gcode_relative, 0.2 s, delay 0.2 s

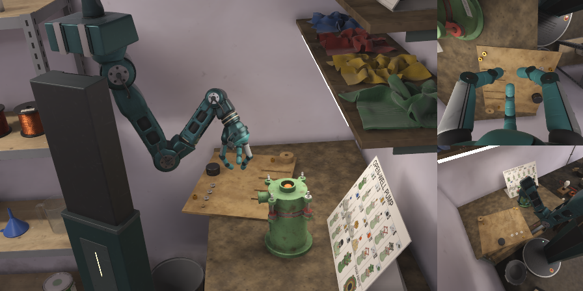R 271 -288 230, -1 -1 -100, 21 98 -2, 29, tips 0 -23 152, 20 11 152, -20 11 152. Base. Camera -928 -946 1041, 75 46 -47, 48 -87 -8

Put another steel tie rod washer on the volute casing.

G91 G1 X7.6 Y37.4 Z-27.3 A0.4 B0.0 C5.7 S28.7
